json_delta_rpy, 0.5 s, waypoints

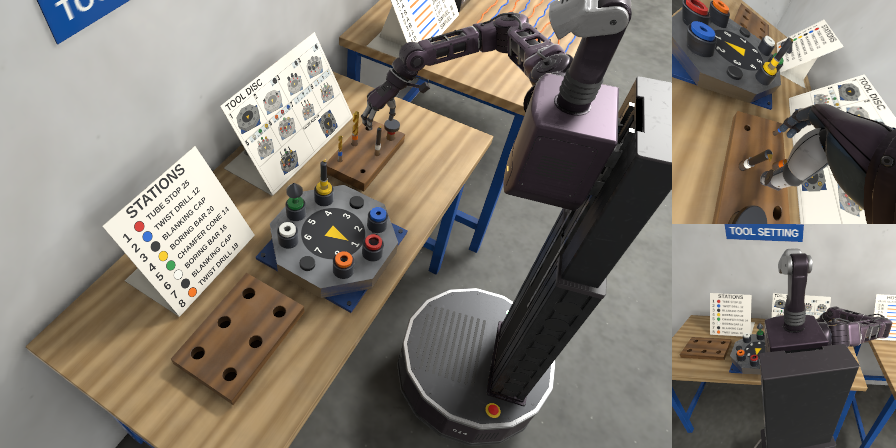R 475 -246 946, -1 0 -100, 69 72 0, 58, tips 13 3 104, 20 75 105, 5 75 105, -8 34 55, -18 33 50. Base. Camera 220 920 1997, 19 -58 -79, -95 -32 1

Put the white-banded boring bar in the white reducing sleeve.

{"arm": {"position": {"x": 0.6, "y": 2.2, "z": -47.6}, "grip": 0.43, "thumb": {"thumb_x": -0.2, "thumb_y": 11.3, "thumb_z": 0.2}, "index": {"index_x": -0.5, "index_y": -11.8, "index_z": 0.1}, "middle": {"middle_x": 0.0, "middle_y": -11.7, "middle_z": 0.1}, "ring": {"ring_x": 0.0, "ring_y": 0.0, "ring_z": 0.1}, "little": {"little_x": 0.2, "little_y": 0.1, "little_z": 0.0}}}
